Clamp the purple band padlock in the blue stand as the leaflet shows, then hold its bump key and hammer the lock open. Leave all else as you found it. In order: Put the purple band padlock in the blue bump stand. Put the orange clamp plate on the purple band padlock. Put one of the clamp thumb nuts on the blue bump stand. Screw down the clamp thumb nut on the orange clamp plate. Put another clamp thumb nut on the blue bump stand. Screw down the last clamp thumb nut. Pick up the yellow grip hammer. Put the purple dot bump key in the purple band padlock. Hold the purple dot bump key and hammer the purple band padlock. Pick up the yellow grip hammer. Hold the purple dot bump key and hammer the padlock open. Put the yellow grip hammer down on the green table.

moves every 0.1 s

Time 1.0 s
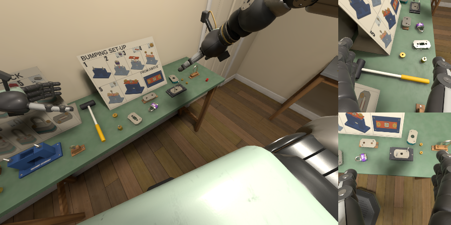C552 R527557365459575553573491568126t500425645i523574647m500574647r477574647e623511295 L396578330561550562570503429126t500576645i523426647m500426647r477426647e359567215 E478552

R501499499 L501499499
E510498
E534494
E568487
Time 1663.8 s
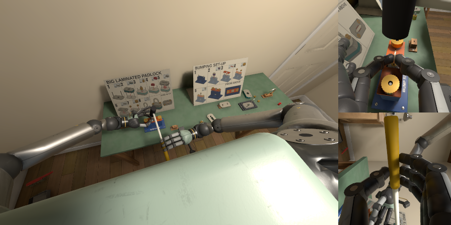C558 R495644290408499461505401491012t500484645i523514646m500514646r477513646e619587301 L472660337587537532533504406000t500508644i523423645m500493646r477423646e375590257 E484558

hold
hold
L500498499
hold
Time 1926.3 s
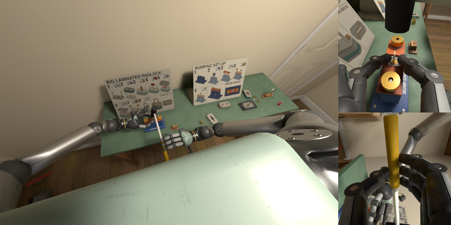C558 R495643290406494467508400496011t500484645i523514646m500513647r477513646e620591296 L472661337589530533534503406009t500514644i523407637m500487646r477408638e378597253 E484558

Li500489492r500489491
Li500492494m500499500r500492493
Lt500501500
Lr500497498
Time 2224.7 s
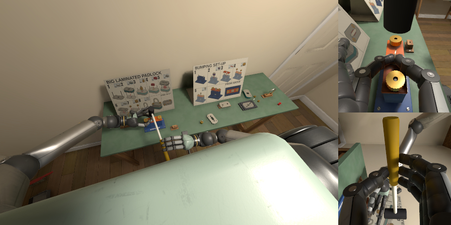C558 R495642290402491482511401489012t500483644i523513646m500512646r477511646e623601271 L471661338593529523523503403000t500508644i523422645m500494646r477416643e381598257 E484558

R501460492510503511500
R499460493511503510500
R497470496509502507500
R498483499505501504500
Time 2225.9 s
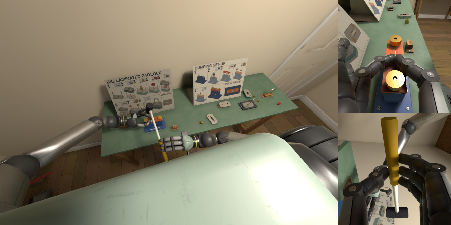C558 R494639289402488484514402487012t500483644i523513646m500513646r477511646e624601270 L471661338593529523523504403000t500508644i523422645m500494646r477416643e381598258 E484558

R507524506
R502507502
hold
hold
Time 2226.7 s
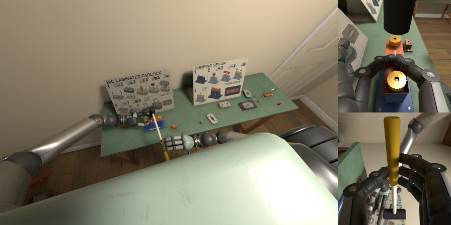C558 R495643290402491484511401491012t500483644i523513646m500513646r477511646e623602270 L471661338594529519519503402000t500508644i523422645m500494646r477416643e382597260 E484558

Ri500487495
hold
hold
L500499499500502500500
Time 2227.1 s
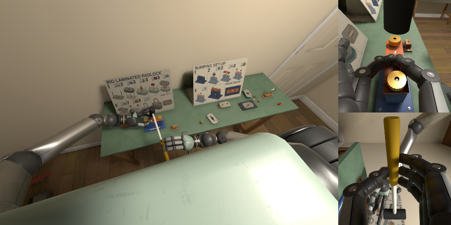C558 R495643290402491484511401491012t500483644i523513646m500513646r477511646e623602270 L471661338594529519518503402000t500508644i523422645m500494646r477416643e382597260 E484558

L500499500500505500500
hold
hold
hold
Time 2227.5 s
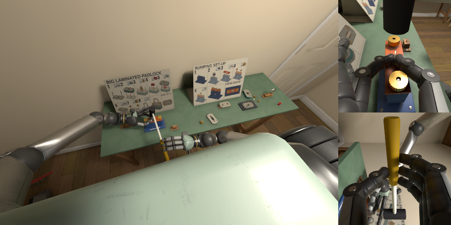C558 R495643290402491484511401491012t500483644i523513646m500513646r477511646e623602269 L471661338595529515514503401000t500508644i523422645m500494646r477416643e383596263 E484558

L500499500500504500500
L500499501500508500500
L500499501500506500500
hold
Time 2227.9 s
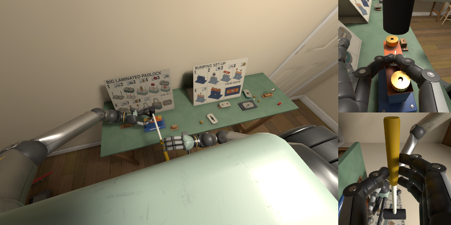C558 R495643290402491484511401491012t500483644i523513646m500513646r477511646e623602269 L471661338595529508507503400000t500508644i523422645m500494646r477416643e385594268 E484558

hold
hold
R510498501
R521497504
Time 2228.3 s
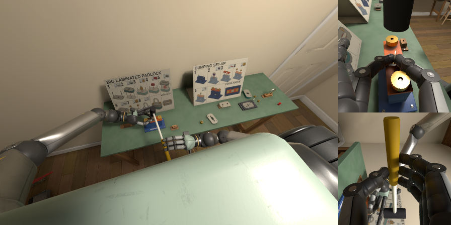C558 R498643291402491484511401491012t500483644i523513646m500513646r477511646e624601270 L472661338595529508507503400000t500508644i523422645m500494646r477416643e385594268 E484558

R529497506
R532497507
R530497507
R526497506
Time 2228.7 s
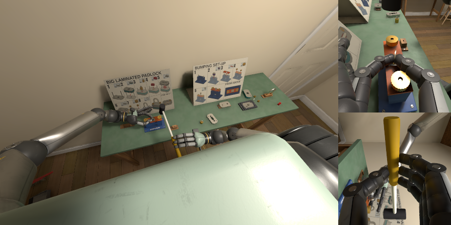C558 R511642294402491484511401491012t500483644i523513646m500513646r477511646e630592271 L471661338595529508507503400000t500508644i523422645m500494646r477416643e385594268 E484558

R521498504
R516499503
R508499501
hold
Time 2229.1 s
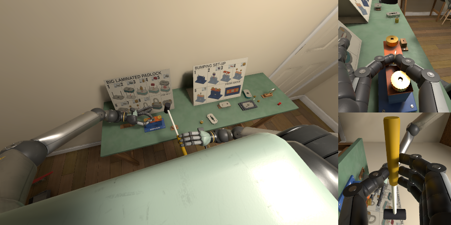C558 R517642295402491484511401491012t500483644i523513646m500513646r477511646e633587271 L471661338595529508507503400000t500508644i523422645m500494646r477416643e385594268 E484558

Ri500487494r500494497
hold
hold
hold
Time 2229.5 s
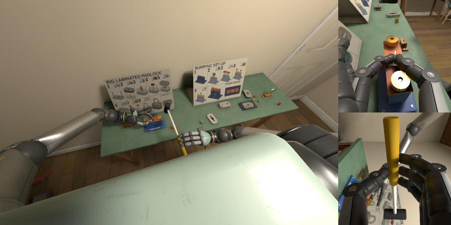C558 R517642295402491484511401491012t500483644i523513646m500513646r477511646e633587271 L471661338595529508507503400000t500508644i523422645m500494646r477416643e385594268 E484558

R509499502
R518499505
R525500508500499499500
R530503511
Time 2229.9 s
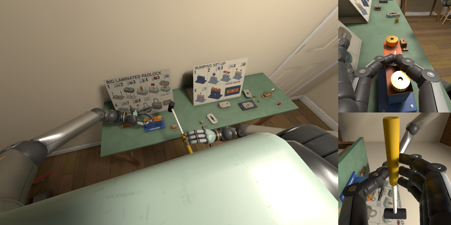C558 R526642298402492483510401491012t500483644i523513646m500513646r477511646e634583272 L471661338595529508507503400000t500508644i523422645m500494646r477416643e385594268 E484558

R533507517500500498500
R533509521500500498500
R532509523500500498500
R530509522500500498500
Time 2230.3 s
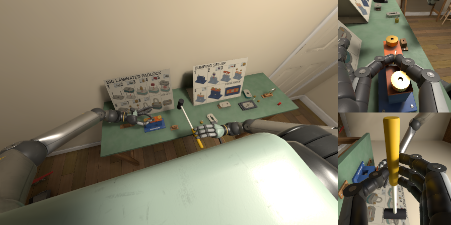C558 R540646308401495484507401492012t500483644i523513646m500513646r477511646e635579275 L471661338595529508507503400000t500508644i523422645m500494646r477416643e385594268 E484558

R527509520500500498500
R523507517500500498500
R519506514500500498500
R517505512500500498500
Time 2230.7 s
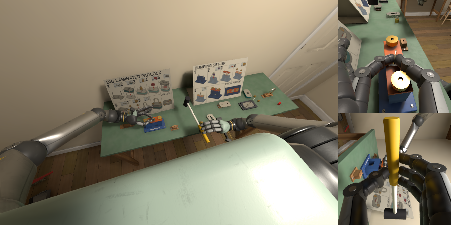C558 R550650315401498484503400494012t500483644i523513646m500513646r477511646e634579279 L471661338595529508507503400000t500508644i523422645m500494646r477416643e385594268 E484558

R513504509
R510502507500500499500
R505501504
hold
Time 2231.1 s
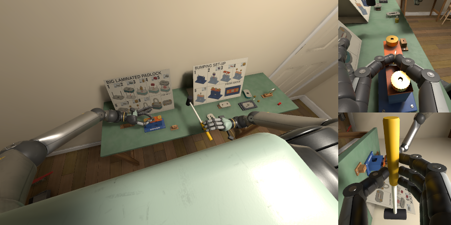C558 R554651318401499484502400494012t500483644i523513646m500513646r477511646e633579281 L471661338595529508507503400000t500508644i523422645m500494646r477416643e385594268 E484558

hold
hold
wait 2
R498499498
hold
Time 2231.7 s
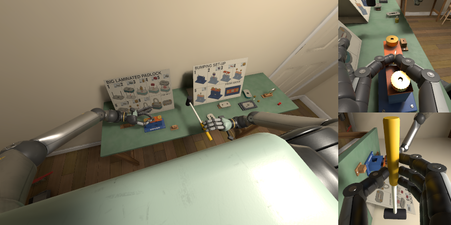C558 R554651318401499483502400494012t500483644i523513646m500513646r477511646e633579281 L471661338595529508507503400000t500508644i523422645m500494646r477416643e385594268 E484558

hold
hold
Lt500482490m500529481
Lt500481489m500531480
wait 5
L499499500500501502500
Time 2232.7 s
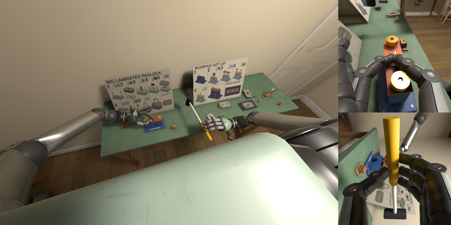C558 R554651318401499483502400494012t500483644i523513646m500513646r477511646e633579281 L471661338595529508507503400000t500507643i523422645m500494646r477416643e385594268 E484558

L499498500501502505500
L500498500501503510500
L500497501501504515500
L500497500501505515500
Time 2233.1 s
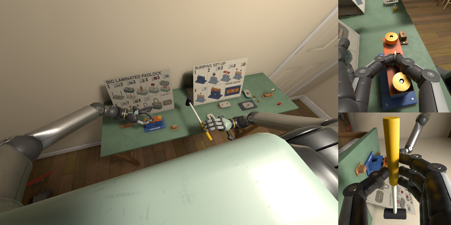C558 R554651318401499483502400494012t500483644i523513646m500513646r477511646e633579281 L471661338589545504502505400000t500507643i523422645m500494646r477416643e384589270 E484558

L500497500501505513500
L500497500501505513500
L501498500502505512500
L501498500502506512500
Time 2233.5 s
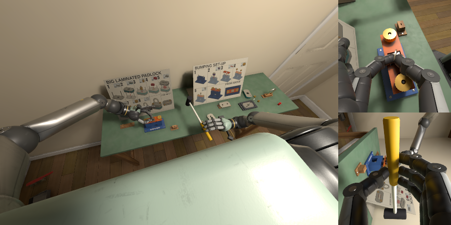C558 R554651318401499483502400494012t500483644i523513646m500513646r477511646e633579281 L472661338580560499493507400000t500507643i523422645m500494646r477416643e384583276 E484558

L501497500502507513500e508480520
L502497501503508514500
L502498501503508513500
L501498500504508513500
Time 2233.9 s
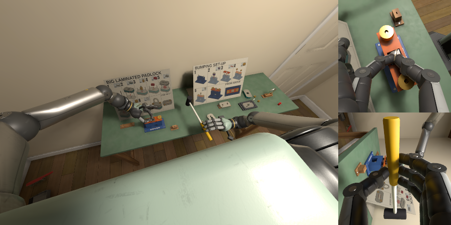C558 R554651318401499483502400494012t500483644i523513646m500513646r477511646e633579281 L472660339566575493480508402000t500508644i523422645m500495646r477416643e388575283 E484558

L501498500504509512500
L502498501504510512500
L502498501504509511500
L501498500503506507500
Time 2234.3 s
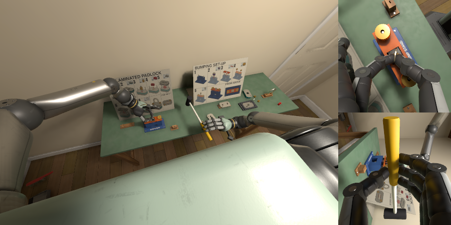C558 R554651318401499483502400494012t500483644i523513646m500513646r477511646e633579281 L472660339551585489466509406000t500508644i523422645m500495646r477416643e393569290 E484558

L500498500501502502500
hold
hold
L501499500502504503500
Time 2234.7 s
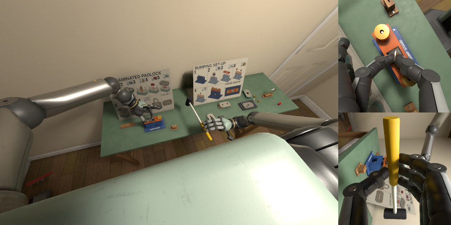C558 R554651318401499483502400494012t500483644i523513646m500513646r477511646e633579281 L472660339550586489465509407000t500508644i523422645m500495646r477416643e394568291 E484558

L502498500503509506500
L502498501504511507500
L502498501504511507500
L502498501503511505500
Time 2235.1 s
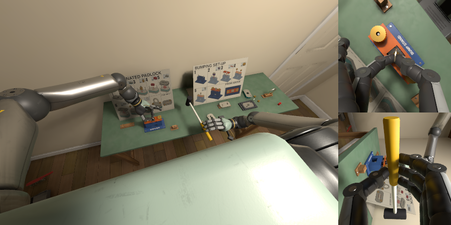C558 R554651318401499483502400494012t500483644i523513646m500513646r477511646e633579281 L472660339539591486449509415000t500508644i523422645m500495646r477416643e399564296 E484558

L502499501503512504500
L502499501503512503500
L502499501502511502500
L502499501501511501500
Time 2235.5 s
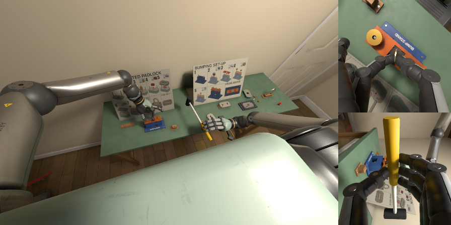C558 R554651318401499483502400494012t500483644i523513646m500513646r477511646e633579281 L473660340533593482434509425000t500508644i523422645m500495646r477416643e405561299 E484558

L502499501501511500500e515492508
L502499501500510500500
L502499501500511500500
L502499501501514499500
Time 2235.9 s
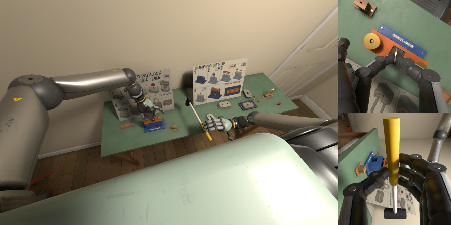C558 R554651318401499483502400494012t500483644i523513646m500513646r477511646e633579281 L473660340529593477423509437000t500508644i523422645m500495646r477416643e411559302 E484558

L503499501501515499500
L503499501500514500500
L503499501500512500500
L502499501501509500500
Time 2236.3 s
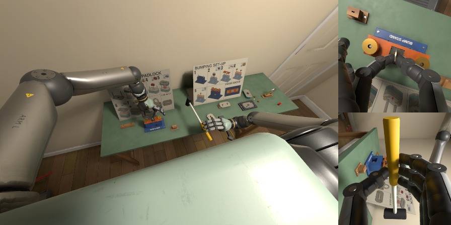C558 R554651318401499483502400494012t500483644i523513646m500513646r477511646e633579281 L473660340524593472412508453000t500509644i523422645m500496646r477416643e419556305 E484558

L502499501501505500500
hold
L502499500500501499500
hold
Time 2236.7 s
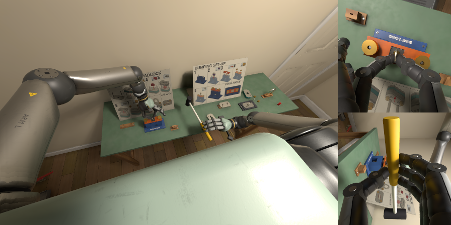C558 R554651318401499483502400494012t500483644i523513646m500513646r477511646e633579281 L473660340523593471410509456000t500509644i523422645m500496646r477416643e421556306 E484558

hold
Lt500484492m500522487r500496497
Lt500494498m500508497r500498499
Lt500501500m500499500r500499500
Ri500486494m500489496r500495499
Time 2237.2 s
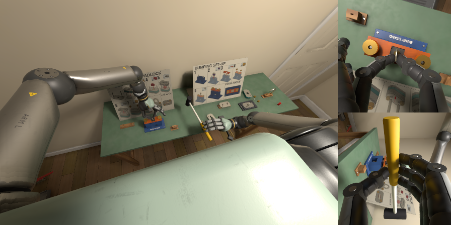C558 R554651318401499483502400494012t500483644i523513646m500513646r477511646e633579281 L474660340523593471410509456000t500511645i523422645m500495646r477416643e421556306 E484558

Lt500500499
Lt500500499m500499500
Lt500502499i500495498m500495500r500497498
Lt500506500i500489494m500490500r500492495
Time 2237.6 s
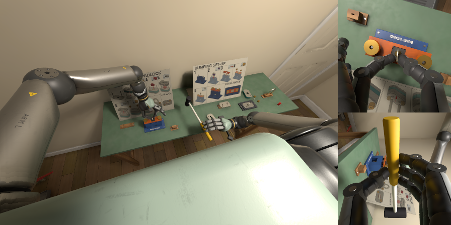C558 R553651318401499483502400494012t500483644i523513646m500513646r477511647e633579281 L474660340523593471410509457003t500514644i523420644m500492646r477415642e421556306 E484558

Lt500509500i500486492m500489500r500489493
Lt500510501i500487492m500492501r500491493
Rr500494497 Lt500510501i500487491
Lt500510502i500490492r500496497
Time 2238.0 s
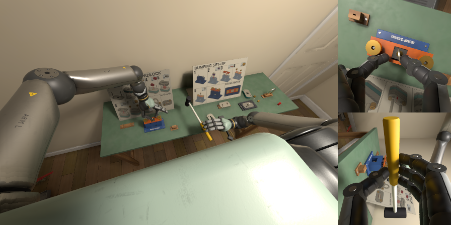C558 R553652318401499483502400494012t500483644i523513646m500513646r477511646e633579281 L474660340524593471410509456017t500518643i523403634m500483647r477408638e420556305 E484558

R499499500 Lt500510502i500493494r500489491
R497501508500501499500 Lt500510503
R495503518499502498500 L496500498t500510503r500493494
R494505526498502498500 L495492501i500499499
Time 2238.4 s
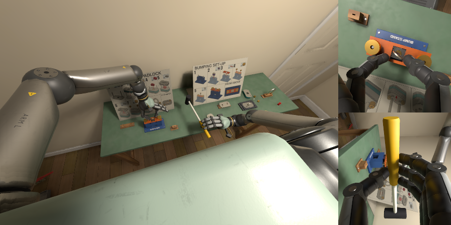C558 R552653324401500485500400496012t500483644i523513646m500513646r477511646e632581282 L474659341523593471410509456023t500524645i523398630m500483647r477398630e420556306 E484558

R494507532497502498500 L493482504500499500500i500499499
R493509538496503497500 L490474504500495500500t500503501
R492510542496504496500 L489472500500491500500t500496500
R491510544496504496500 L486477495500487500500t500493499
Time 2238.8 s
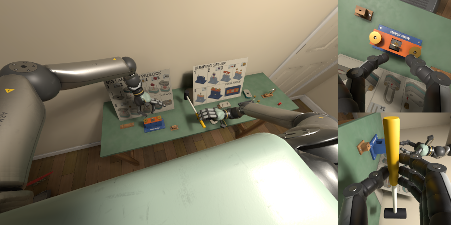C558 R550658341401504489496400503012t500483644i523513646m500513646r477511646e625587290 L469649342526593474415509448025t500526646i523398629m500483647r477398629e414550304 E484558

R491511542496503494500 L487486491500483499500t500492499
R491516533500502489500 L487489490500481499500e467498484
R491519520504500485500 L487490490500482500500e470500486
R492517507507499483500 L488489490500482500500e472502484
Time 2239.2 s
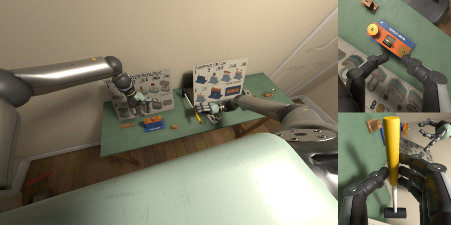C558 R546665354403521491479402502012t500483644i523513646m500513646r477511646e618589300 L464644338532593482432509427019t500520645i523398629m500483647r477398629e400549297 E484558

R494514499510499482500 L489489489500481499500
R494511496512499482500 L488489489500482499500
R493510495512499483500 L487491489500482500500
R492509496512499483500 L487490490500481500500
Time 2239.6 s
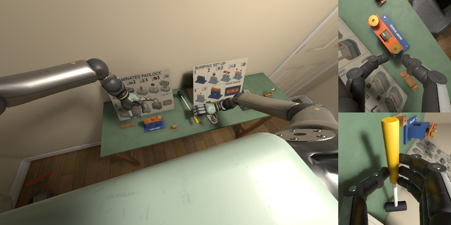C558 R544672353412547494454412487011t500483644i523512645m500513646r477510646e622584299 L459640335536593492456509411019t500520645i523398629m500483647r477398629e387551288 E484558

R493509496511499482500 L488490490500482500500
R493507497510500482500 L488490490500483500500
R492506496509501482500 L489491490500482499500
R492505496509501482500i500488495m500488495r500496499 L490492491500484499500
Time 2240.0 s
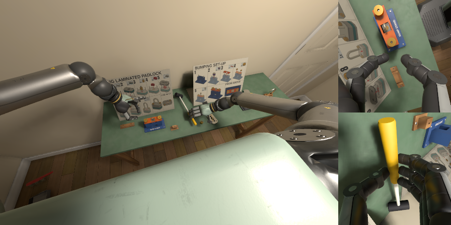C558 R541676352427569503433430475011t500483644i523512645m500513646r477511646e626580297 L455636332537593502481510402019t500520645i523398629m500483647r477398629e378552279 E484558

R492505496508501481500 L491492492500486500500e489497488
R492505497507501480500 L492493493500489500500
R492504497506501480500 L493494494500491500500
R492504497505501481500 L495496495500492500500
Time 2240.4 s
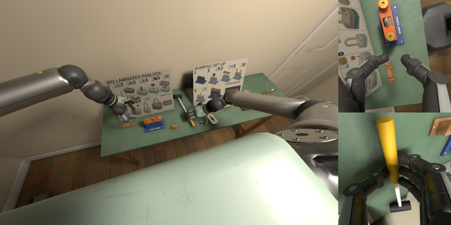C558 R538679351450586512416455470011t500483644i523511645m500513646r477511646e625580299 L452634330536593508498510400019t500520645i523398629m500483647r477398629e373551274 E484558

R492503497504501481500i500489495r500494498e485509517 L496496496500494500500
R494502497504501481500e482509520
R494501498503501482500
R495501498502502485500
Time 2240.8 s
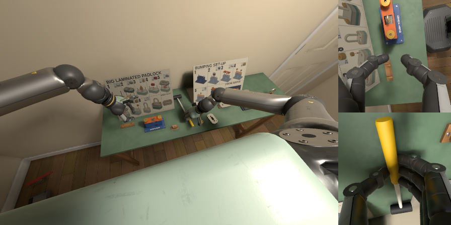C558 R536679351474595517407481469011t500483644i523511645m500513646r477512646e618582305 L451633329536593509502510400019t500520645i523398629m500483647r477398629e372551272 E484558

R496501498501502487500
R497501498501501488500
R497501498501501490500
R498501498500501492500
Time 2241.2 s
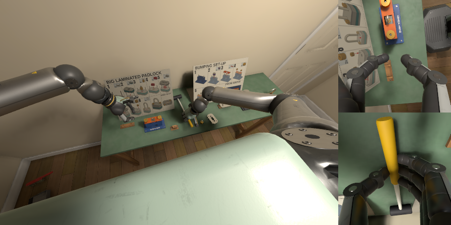C558 R535680350490597520405496470011t500483644i523512645m500513646r477511645e611587311 L451633329536593509501510400019t500520645i523398629m500483647r477398629e373551272 E484558

R498500499500501493500
hold
hold
hold
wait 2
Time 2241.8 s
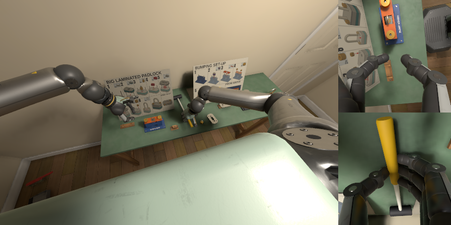C558 R535680351494598521405501470011t500483644i523511645m500513646r477511645e607588313 L451633329536593509501510400019t500520645i523398629m500483647r477398629e373551272 E484558

R501500499
hold
R501500499t500520490r500496499
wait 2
R500501499500502500500
R500501500501504500500
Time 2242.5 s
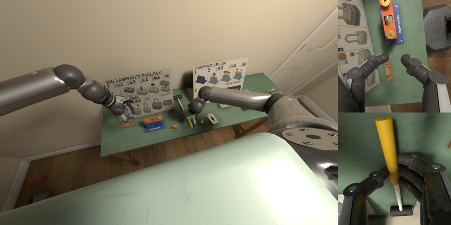C558 R535681351494597522404500472011t500483644i523511645m500513646r477511645e608588313 L451633329536593509501510400019t500520645i523398629m500483647r477398629e373551272 E484558

R500501500501505500500m500487495r500496500
R500502499501505500500
R500502500501505500500
R500501500500504500500
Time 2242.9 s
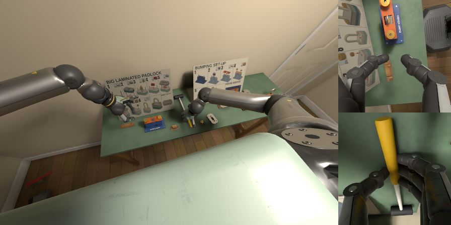C558 R535681351495597524402500478011t500483644i523511645m500512646r477511645e608589312 L451633329536593509501510400019t500520645i523398629m500483647r477398629e373551272 E484558

hold
R500500499500501499500
hold
Ri500491496m500487494
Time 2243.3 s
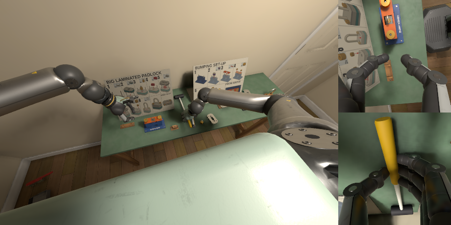C558 R535681351495597525402501479011t500483644i523511645m500512646r477511645e607589312 L451633329536593509501510400019t500520645i523398629m500483647r477398629e373551272 E484558

Rt500516493i500493497m500490496r500497500
Rt500505498i500498499m500497499r500499500
Rt500499500i500501500m500501500r500501500
hold
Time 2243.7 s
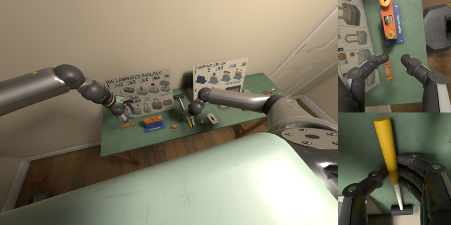C558 R535681351496597524402501479014t500481645i523512645m500513646r477512645e607589312 L451633329536593509501510400019t500520645i523398629m500483647r477398629e372551272 E484558

Ri500501500m500501500
Rt500500499i500502500m500501500r500502500
Rt500498499i500504500m500503500r500504500
Rt500493500i500511501m500509500r500511501
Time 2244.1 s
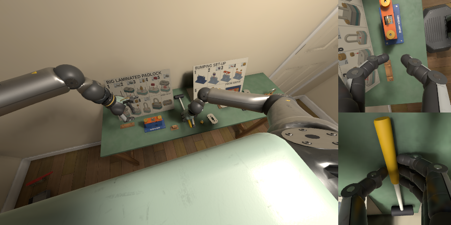C558 R535681351496597524402501479018t500479644i523513644m500516646r477515645e607589313 L451633329536593509501510400019t500520645i523398629m500483647r477398629e372551272 E484558

Rt500488500i500517502m500512500r500513501
Ri500520502m500512500r500512501
Rt500494501i500519502
Rt500498500i500516501
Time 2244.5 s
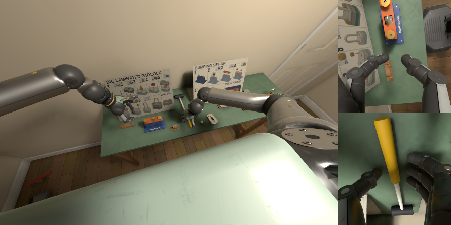C558 R535681351496597524402501479041t500469645i523530645m500528646r477528646e607589313 L451633329536593509501510400019t500520645i523398629m500483647r477398629e372551272 E484558

Ri500512501
Ri500509502
R499499499i500506502
R499490499i500504502
